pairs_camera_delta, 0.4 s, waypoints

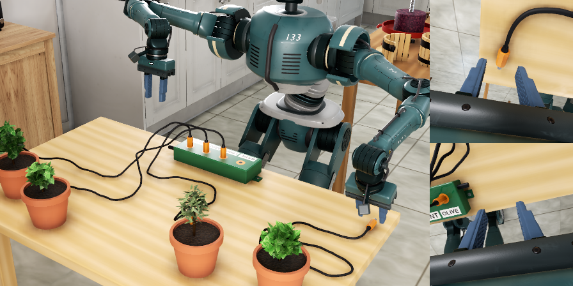R -184 -146 1829, -7 92 38, -82 -26 50, 44. L 391 178 1474, 22 68 70, -82 -26 51, 44. Base. Camera 1613, 1 -90 -44

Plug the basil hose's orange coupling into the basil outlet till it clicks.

R: rotation rx=+0.0 ry=+0.0 rz=+0.0 | L: position x=+0 y=+26 z=+14 | base forward=+0 left=+0 turn_left=+0.0
